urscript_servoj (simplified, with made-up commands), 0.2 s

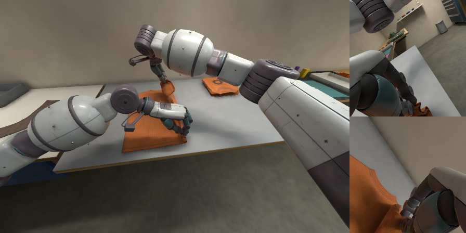R joints 123 20 -78 81 44 -94 42, 922 -41 924, 0 -40 -92, 100 8 -4, 0, tips 23 53 151, 31 70 155, 7 66 152. L joints 98 41 -65 122 92 -50 -20, 577 -90 856, 1 -36 -93, 0 93 -36, 0, tips 21 -54 151, 31 -65 154, 6 -67 154. Torso joints 272. Base. Head -8 42. Camera 263 -12 1228, 74 -11 -67, -14 -99 0
right: servoj([2.1550, 0.3476, -1.3569, 1.4136, 0.7739, -1.6480, 0.7290])
right: rq_move(255)
right: set_thumb([0.023, 0.053, 0.151])
right: set_index([0.031, 0.070, 0.155])
right: set_middle([0.007, 0.066, 0.152])
left: servoj([1.7167, 0.7111, -1.1299, 2.1221, 1.6072, -0.8707, -0.3508])
left: rq_move(255)
left: set_thumb([0.021, -0.054, 0.151])
left: set_index([0.031, -0.065, 0.154])
left: set_middle([0.006, -0.067, 0.154])
set_torso([0.272])
set_base([0.000, 0.000, 0.0000])
set_head([-0.1420, 0.7326])

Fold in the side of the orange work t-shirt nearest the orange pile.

right: servoj([2.1598, 0.3065, -1.3785, 1.3780, 0.7873, -1.6349, 0.6517])
right: set_thumb([0.024, 0.070, 0.144])
right: set_index([0.029, 0.052, 0.148])
right: set_middle([0.007, 0.062, 0.150])
left: servoj([1.6916, 0.7309, -1.1154, 2.1237, 1.6351, -0.8518, -0.3877])
left: set_thumb([0.024, -0.073, 0.143])
left: set_index([0.029, -0.051, 0.148])
left: set_middle([0.007, -0.060, 0.150])
set_base([0.000, 0.000, -0.0001])
set_head([-0.1431, 0.7330])
